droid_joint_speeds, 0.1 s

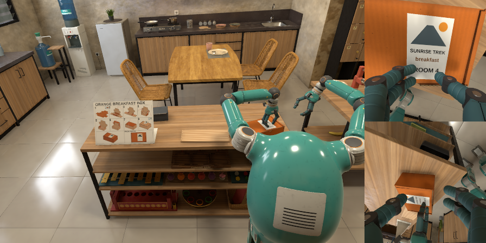R joints 122 53 -86 57 -47 83 -8, 625 -107 979, -12 50 -86, -81 -54 -21, 60, tips 0 -39 146, 12 38 147, -12 38 147. L joints 116 52 -75 95 -85 87 13, 538 72 908, 7 -4 -100, 56 -82 7, 30, tips 0 24 145, 12 -23 147, -12 -23 147. Torso joints 387. Base. Camera -890 245 1813, 80 25 -54, 26 -96 -6

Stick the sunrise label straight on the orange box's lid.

[0.01, 0.00, 0.00, -0.01, 0.00, 0.01, 0.00, 0.52, 0.000, 0.000, 0.000, 0.000, 0.000, 0.000, 0.000, 0.000, 0.000, -0.01, -0.20, -0.09, -0.23, 0.00, 0.12, -0.12, 0.76, 0.000, 0.000, 0.000, 0.000, 0.000, 0.000, 0.000, 0.000, 0.000, 0.000, 0.000, 0.000, 0.00]
